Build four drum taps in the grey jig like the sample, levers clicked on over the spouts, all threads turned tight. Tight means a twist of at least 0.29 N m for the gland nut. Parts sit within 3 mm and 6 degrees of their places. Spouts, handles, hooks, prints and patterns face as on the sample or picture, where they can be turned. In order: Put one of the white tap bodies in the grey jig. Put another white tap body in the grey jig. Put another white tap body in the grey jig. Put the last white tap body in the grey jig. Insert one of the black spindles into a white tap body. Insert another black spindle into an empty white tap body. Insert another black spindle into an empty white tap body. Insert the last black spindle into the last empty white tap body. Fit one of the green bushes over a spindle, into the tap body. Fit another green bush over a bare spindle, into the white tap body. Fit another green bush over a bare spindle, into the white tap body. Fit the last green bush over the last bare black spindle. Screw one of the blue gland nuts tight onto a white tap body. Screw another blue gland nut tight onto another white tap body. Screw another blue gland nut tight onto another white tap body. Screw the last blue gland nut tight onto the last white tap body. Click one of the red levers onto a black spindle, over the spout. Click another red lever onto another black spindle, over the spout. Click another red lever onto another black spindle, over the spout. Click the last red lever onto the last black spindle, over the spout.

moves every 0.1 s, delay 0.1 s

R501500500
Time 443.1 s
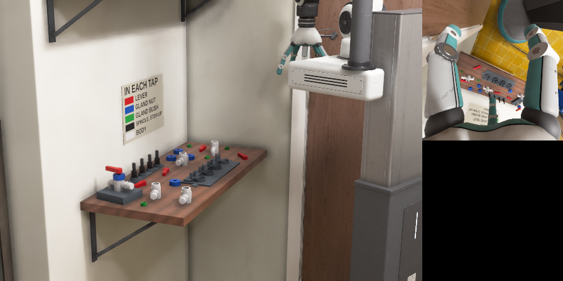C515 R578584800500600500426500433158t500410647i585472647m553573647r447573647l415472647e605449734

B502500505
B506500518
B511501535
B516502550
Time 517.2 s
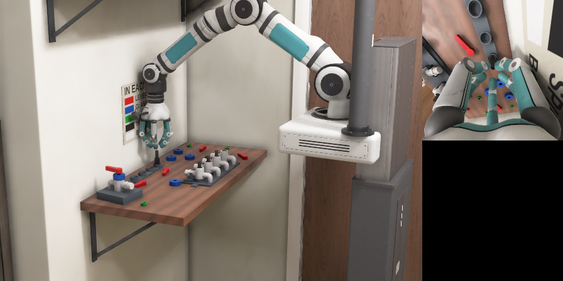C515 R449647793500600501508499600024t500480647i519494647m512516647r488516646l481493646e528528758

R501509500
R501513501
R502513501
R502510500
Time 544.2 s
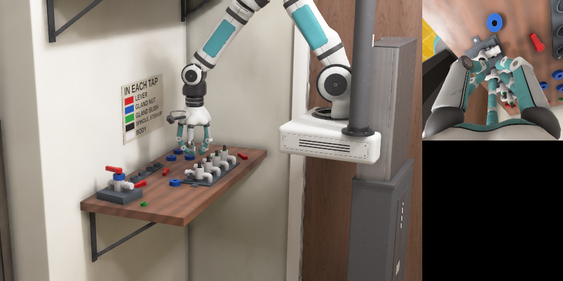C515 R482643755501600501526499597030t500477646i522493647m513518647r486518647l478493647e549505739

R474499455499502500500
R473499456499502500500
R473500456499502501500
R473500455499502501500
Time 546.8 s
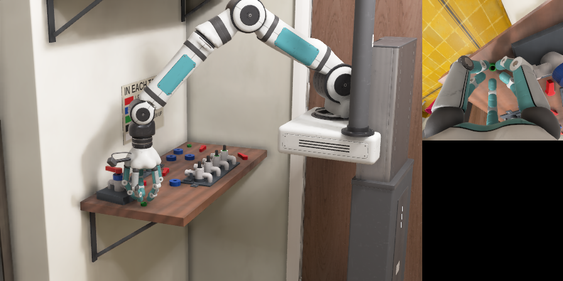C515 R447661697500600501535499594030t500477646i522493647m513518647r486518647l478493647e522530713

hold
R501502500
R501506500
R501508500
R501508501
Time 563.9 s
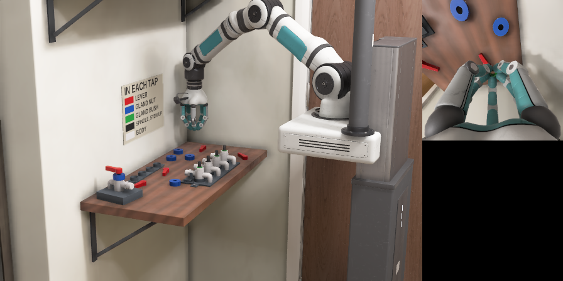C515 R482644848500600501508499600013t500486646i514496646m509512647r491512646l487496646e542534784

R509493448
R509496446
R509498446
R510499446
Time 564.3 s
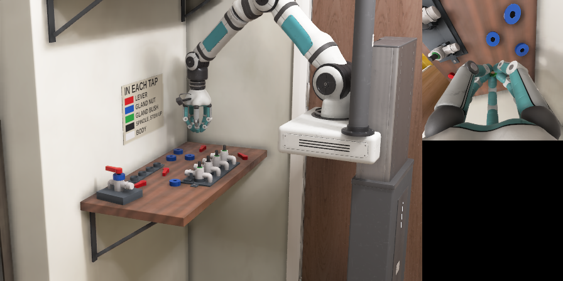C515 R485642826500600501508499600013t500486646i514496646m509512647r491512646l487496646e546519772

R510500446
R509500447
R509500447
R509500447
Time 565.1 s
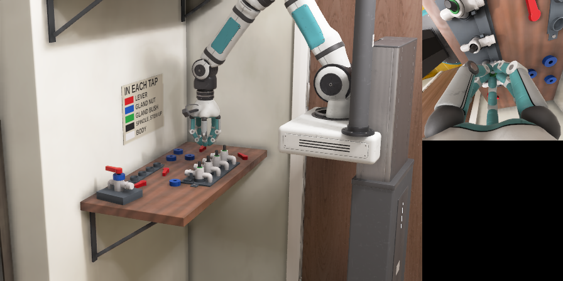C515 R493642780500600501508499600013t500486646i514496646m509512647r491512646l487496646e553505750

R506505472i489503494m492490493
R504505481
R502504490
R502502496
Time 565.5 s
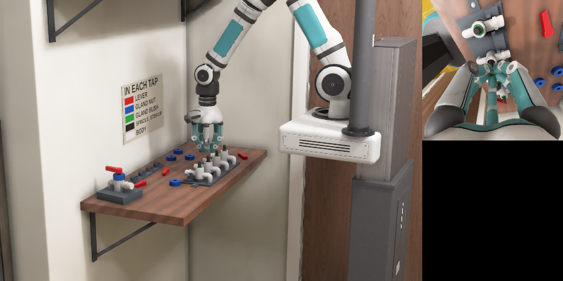C515 R494645769500600501508499600013t500486646i514496646m509512647r491512646l487496646e554503745

hold
hold
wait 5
R502500501
hold
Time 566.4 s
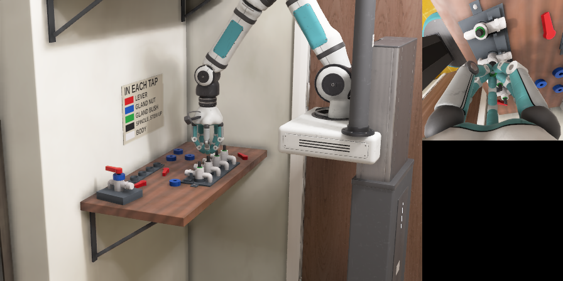C515 R494645768500600500508500600013t500486646i514495646m509512647r491512646l487496646e554503744

hold
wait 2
R502501500
R502504501
R501505501
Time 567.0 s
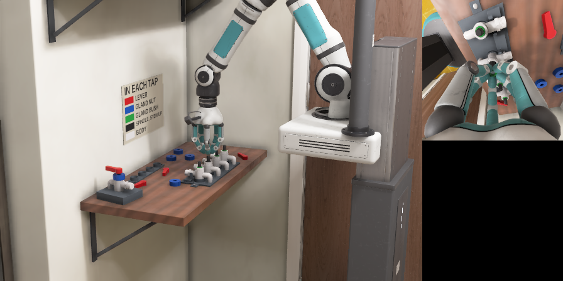C515 R495646768500600500508500600013t500486646i514495646m509512647r491512646l487496646e553503745

R501506500
R501506500
R502507500
R501508501
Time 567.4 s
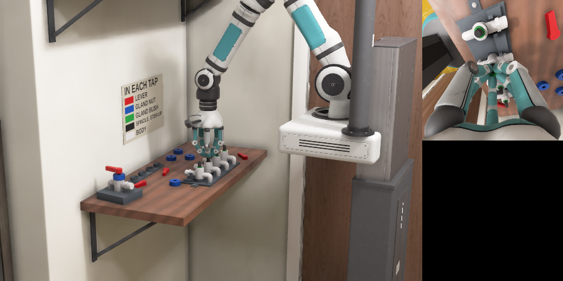C515 R495649769501600500508500600013t500486646i514495646m509512647r491512646l487496646e551505745

R501508500
R501506500
R502503500
R502502501
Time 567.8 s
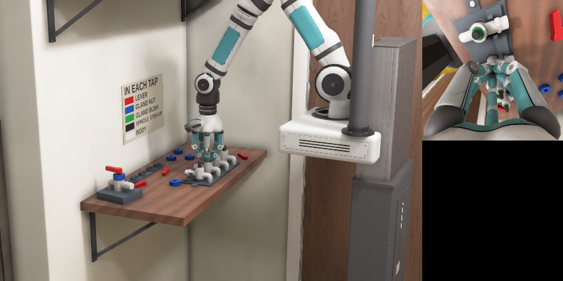C515 R494652768500600500508500600013t500486646i514495646m509512647r491512646l487496646e549506746

hold
hold
hold
R501500500t500504498i495502498m496495497r504496497l505503497
Rt500501500i499500500m500499500r500499500l501500500
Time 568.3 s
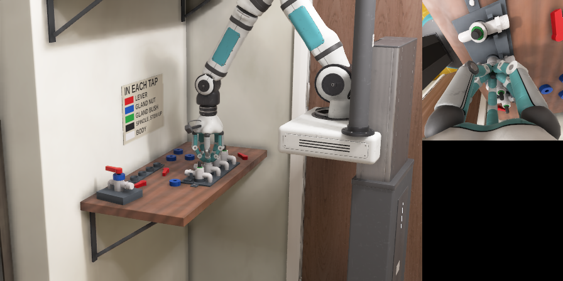C515 R495653769500600500508500600013t500486646i514495646m509512646r491512646l487496646e549506747

Rt500499500i501500500m500501500r500501500l499500500
R501501500m501501500
Rt500499499i501500499r500501499l499500499
Rt500499499m501502500r499501499
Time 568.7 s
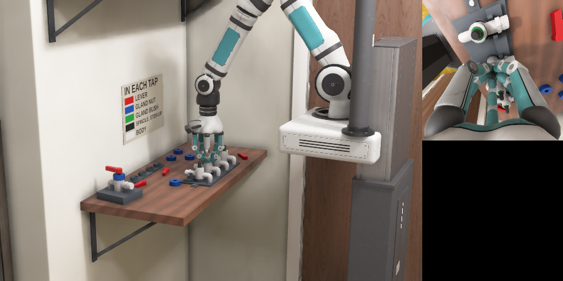C515 R495653769500600500508500600016t500484647i515495647m509513646r490513647l485495647e548507747

Rt500495499i505498499m504505500r497504499l495499499
Rt500491500i508497500m507509501r495507500l491497500
Rt500489501i511496501m509511501r494509501l489496501
Rt500489501i511496501m507509501r494509501l489496501
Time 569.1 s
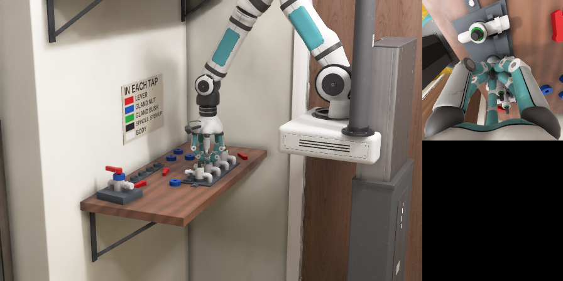C515 R495653769500600500508500600025t500480646i519494646m512516646r488516646l481494646e548507747

Rt500493500
R501497501i504499500
R501493502500499500500m500501500
R500486506500495500500
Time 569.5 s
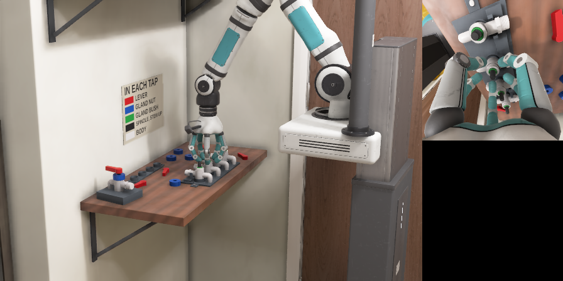C515 R495653769500600500508500600046t500469647i529490647m519525647r482524647l471490647e548507747

R497480513500489500500
R493479524500481500500
R490483534500472500500
R487489541500464500500
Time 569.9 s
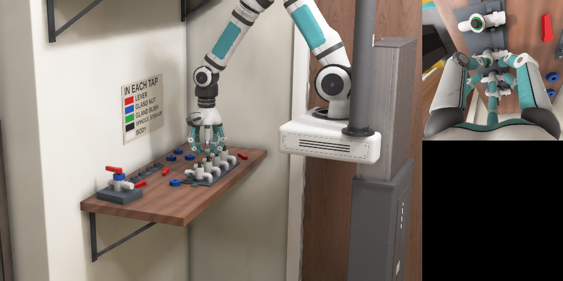C515 R493646774500600500491500600046t500469646i529490646m518525647r482525647l470490647e552505747

R486494545500459500500
R486497545500457500500
R487499543500456500500
R487502542500456500500
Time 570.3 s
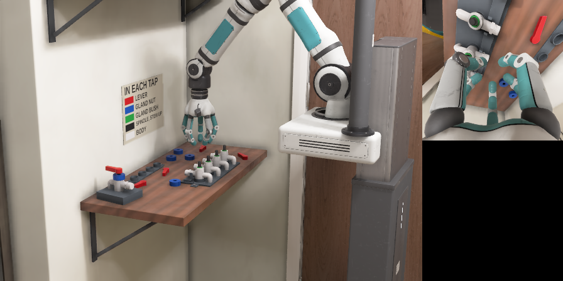C515 R486643793500600500438500579046t500469646i529490646m518525647r482525647l470490647e549509755

R488507541501457500500
R488513539501458500500
R489518535500460500500
R492523527500465501500
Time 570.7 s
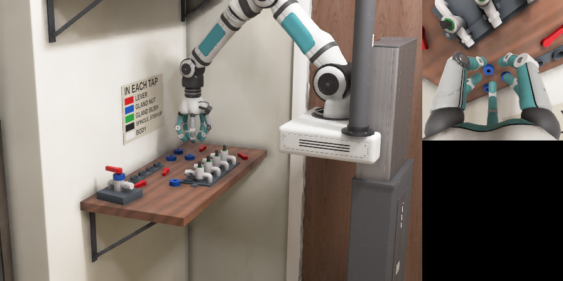C515 R481646810501600500403501526046t500469646i529490646m518525647r482525647l470490647e543517765

R495525519501472501500
R498522511501480500500
R499516506501487500500
R500509502500493501500
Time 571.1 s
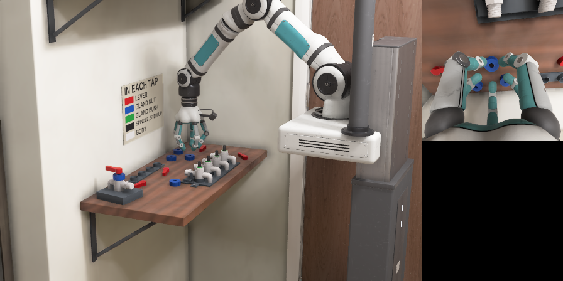C515 R478656819501600500401501483046t500469646i529490646m518525647r482525647l470490647e538527772

R501504500500497501500
hold
hold
hold
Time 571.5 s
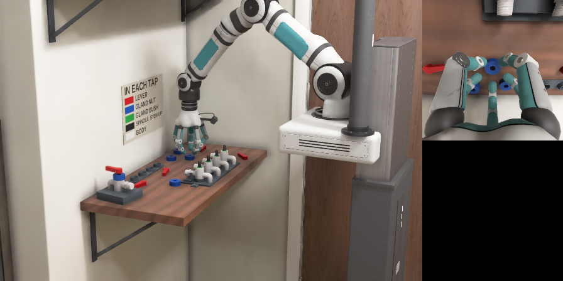C515 R477659820500600500403500477046t500469646i529490646m518525647r482525647l470490647e537528773

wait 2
R501503500
R501507500
R501510500
R501511500
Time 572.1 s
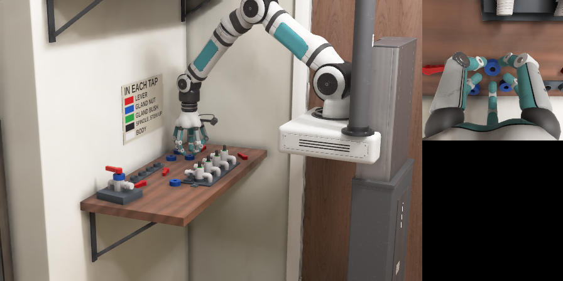C515 R477661820500600500403500477046t500469646i529490646m518525647r482525647l470490647e536529773

R501509500
R501505500
hold
R501500499
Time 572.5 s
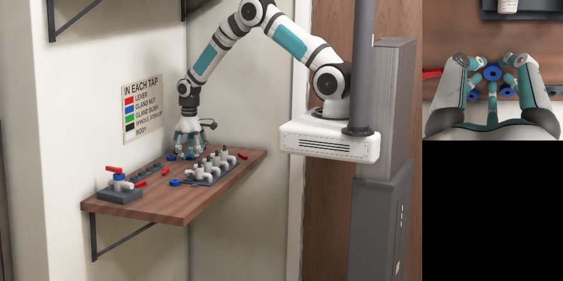C515 R477665820500600500403500477046t500469646i529490646m518525647r482525647l470490647e535531774

hold
hold
R501500500t500501500i499500500m499498500r501498500l502501500
Rt500505500i496501500m497495500r503496500l505502500
R501500500r503496500l505502500
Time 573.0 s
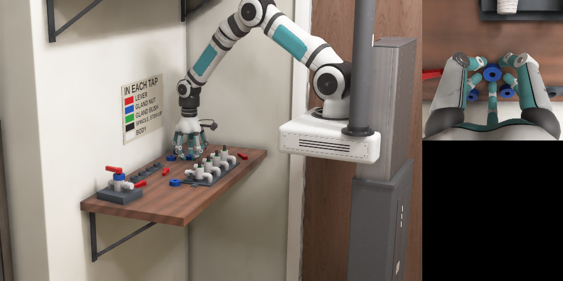C515 R477665820500600500403500477045t500469646i529490646m518525647r482524647l471490647e535531774

Rt500505500i496502500m497495500r503496500l506502500
Rt500505500i495502500m496495500r503496500l506502500
Rt500505500m496495500r503496500l506502500
Rt500505500i495501500m499499499r503496500l502500499
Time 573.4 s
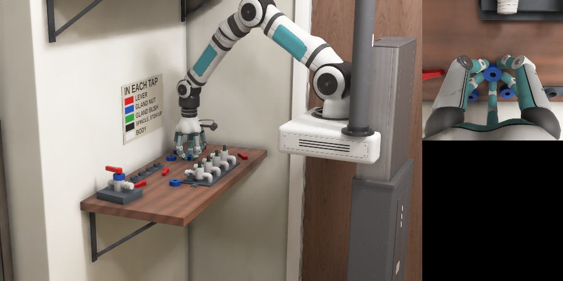C515 R477665820500600500403500477033t500475647i524492647m515520647r486520647l477492647e535532774

Rt500502499i496501498m496495497r503496498l506502497
R501498500t500507496i489503494m492489493r507491494l512504493
R501496500500499500500t500512494i483505491m488484490r511485490l519506490
R502486500500491500500t500513493i482506490m488484489r511485490l519507489
R503477498500482500500i483506491m488484490l519507490
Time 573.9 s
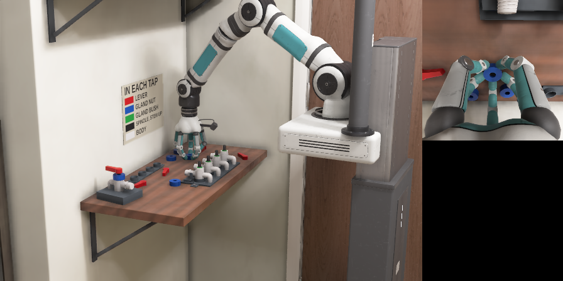C515 R477665820500600500403500476030t500477646i523492646m514518647r487518646l478493647e535531774

R506469497500473500500l518507490
R509467495500466500500
R514469493500462500500m489484490
R517473491500459499500
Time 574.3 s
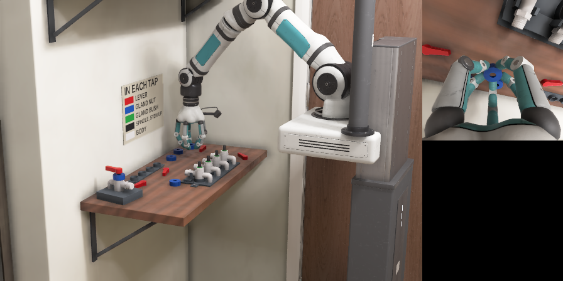C515 R479653819500600500419500442029t500477646i523492646m513518647r487518646l479493646e540523771

R521478489500458499500
R523484488500458500500
R526490486500457500500
R528494485500457499500
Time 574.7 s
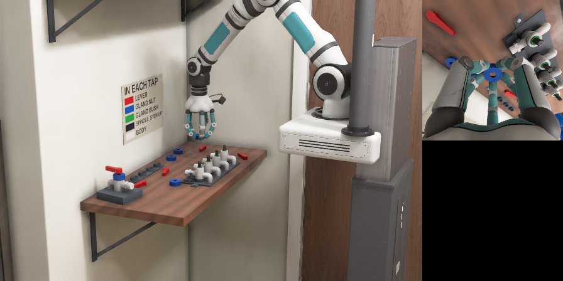C515 R488644814500600501467501406029t500477646i523492646m514518647r487519646l479493646e548514765

R530498485500459499500i483507491r509484490
R530500485499461499500
R528502485499465500500
R525504487500470500500
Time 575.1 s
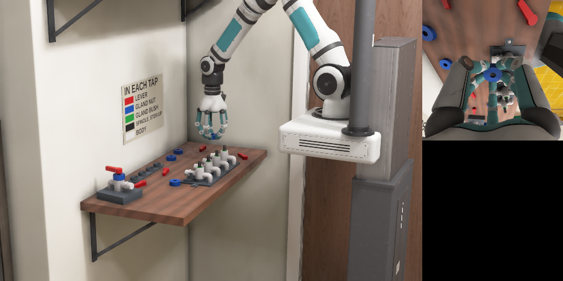C515 R500643808500600501528500404029t500477646i523493646m514518647r487518646l479493646e555508761

R519505490500477500500
R514505493500484500500
R508504496500491500500
R505502498500496500500
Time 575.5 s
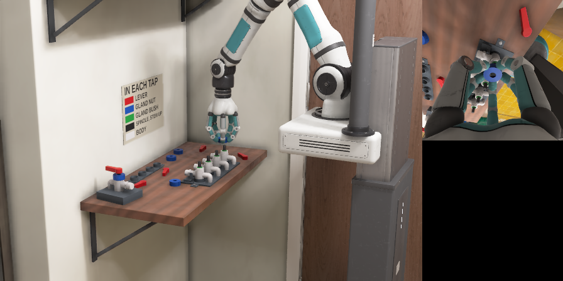C515 R508645803500600501560500420029t500477646i523493646m513518647r487518646l479493646e558505759

R503501499500498500500
hold
hold
hold
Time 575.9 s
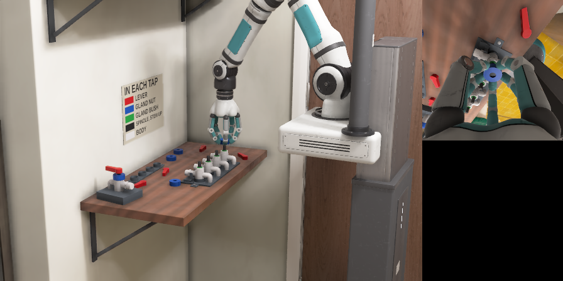C515 R509646803500600501563501423029t500477646i523493646m513518647r487518646l479493646e559505759

hold
R501503500
R501507501
R501510501
R500510501
R501508500
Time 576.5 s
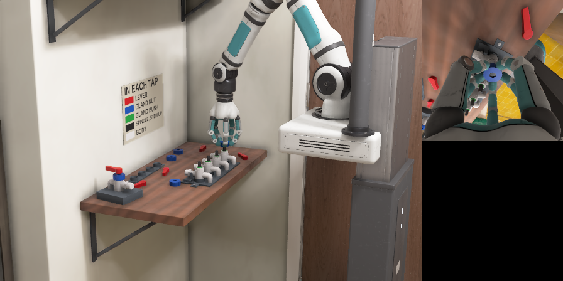C515 R509649803500600501563500422029t500477646i523493646m513518647r487518646l479493646e557507760

R501506500
R501504500m490483490l517508491
R501504500
R501503500
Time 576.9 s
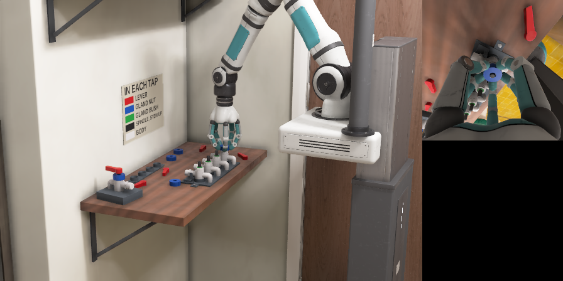C515 R509652803500600501563500422029t500477646i523493646m514518647r487518646l479493646e555508762

R501502500
hold
hold
R501500500500512500500
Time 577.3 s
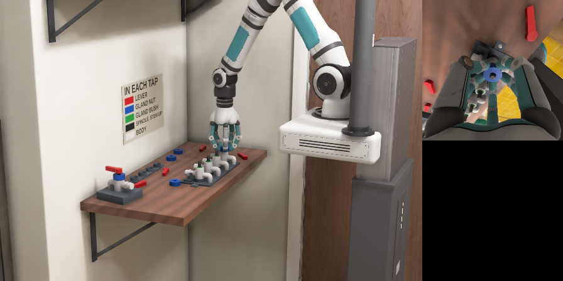C515 R509653803500600501563501422029t500477646i523493646m514518647r487518646l479493646e555508762

R501500500500526500500
R501500500500539500500
R501501500500549500500
R501501500500553500500
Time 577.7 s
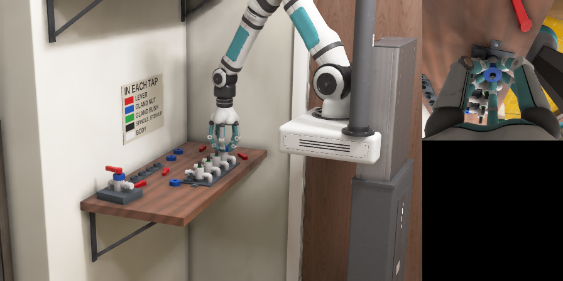C515 R509653803500600500534500406029t500477646i523493646m514518647r487518646l479493646e555509762

R501500500500554500500
R501499500500554500500
R501499500500553500500m489485491l517506491
R501499500501553500500
